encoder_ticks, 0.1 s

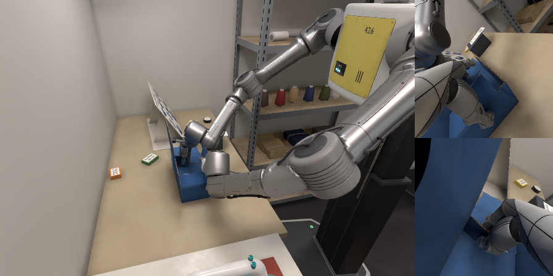R joints 50 18 -76 58 31 -84 146, 702 -169 36, 15 12 -98, 15 -98 -9, 0, tips 18 45 133, 27 61 137, 6 57 134, -11 52 130. L joints 54 34 -92 68 -48 22 85, 596 21 70, 20 -12 -97, 3 99 -11, 104, tips 14 -21 133, 27 -154 105, 4 -165 110, -19 -156 105. Torso joints 914. Base. Camera 643 725 700, -6 -86 -51, -100 7 0
2615,2250,1187,2709,2403,1093,3706,0,18,45,133,27,61,137,6,57,134,-11,52,130,2663,2438,1007,2818,1505,2295,3016,104,14,-21,133,27,-154,105,4,-165,110,-19,-156,105,914,0,0,2048

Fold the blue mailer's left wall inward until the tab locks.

2615,2243,1184,2693,2407,1104,3700,0,27,67,123,22,41,130,6,53,132,-11,49,129,2673,2439,987,2841,1474,2308,2982,104,14,-22,133,28,-154,106,4,-165,110,-19,-156,106,913,0,0,2048
